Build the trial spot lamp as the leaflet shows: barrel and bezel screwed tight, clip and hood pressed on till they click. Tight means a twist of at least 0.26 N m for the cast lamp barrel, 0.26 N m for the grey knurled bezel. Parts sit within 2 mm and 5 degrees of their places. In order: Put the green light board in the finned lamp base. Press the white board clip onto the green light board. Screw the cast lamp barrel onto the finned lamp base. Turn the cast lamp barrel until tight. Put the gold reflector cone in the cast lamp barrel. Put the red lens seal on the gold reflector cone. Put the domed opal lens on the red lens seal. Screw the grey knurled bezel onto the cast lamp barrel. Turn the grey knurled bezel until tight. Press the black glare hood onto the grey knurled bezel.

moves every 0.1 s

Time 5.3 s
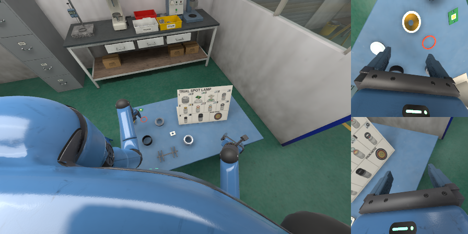C558 R589673318550564558575500434094e552648206 L420696363499600508563494577094e445649283

R501523500e500520500 L500522500e500520500
R501517499e500520500 L500517500e500520500
R500508500e500514501 L500508500e500514501
hold
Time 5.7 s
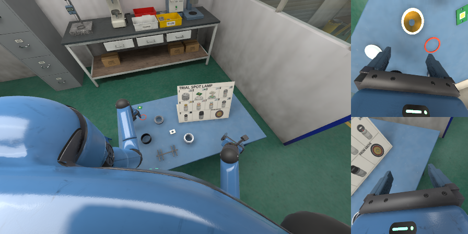C558 R589672318550564558575500434094e551648206 L420695363499600508563494577094e445649283

L500500500
hold
hold
L500499502501494499472
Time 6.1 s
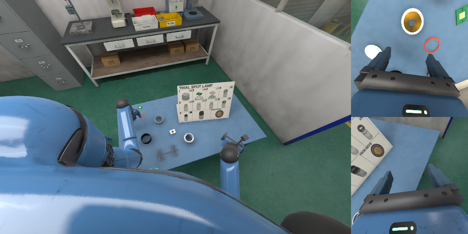C558 R589672318550564558576500434094e551648206 L420695363499600508563494577094e445649283

L500497504502487499500
L500496506504479498500
L500496507505473496500
L500496509506466494500
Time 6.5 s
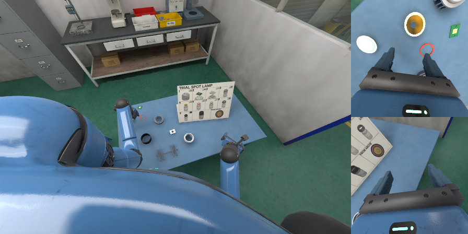C558 R589673318550564558576500434094e551648206 L420693366500599513537488592068e445649283

L500496511507460493500
L499496512507458492500
L499495513508458490500
L500496513508458489500
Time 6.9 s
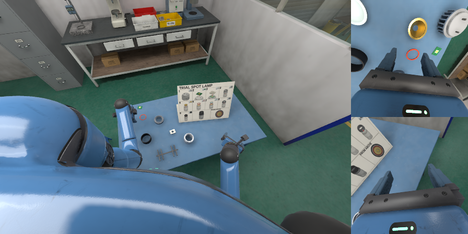C558 R589673318550564558576500434094e551648206 L420691371501597524474477594066e445649282

L500497512507458487500
L500497513507458486500
L499498513507459485500
L499499513507460484500
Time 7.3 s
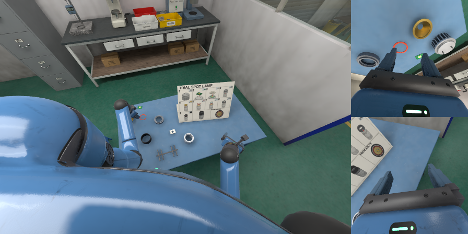C558 R589673318550564558576500434094e551648206 L420690377501593536419480555066e445649282

L499499513507460483500
L500499513507460481500
L500500513507461480500
L500501512506462479500
